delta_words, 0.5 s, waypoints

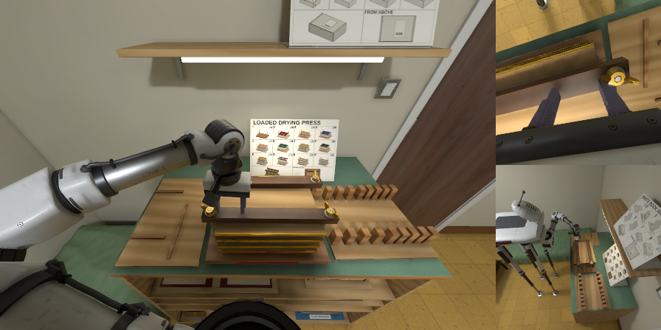R -50 402 304, -1 100 0, -100 -1 6, 60. Base. Head 0 39. Camera 613, 0 63 78, 100 0 0

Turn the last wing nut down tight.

R left 43 up 1 near 4 ccw 8 close 1
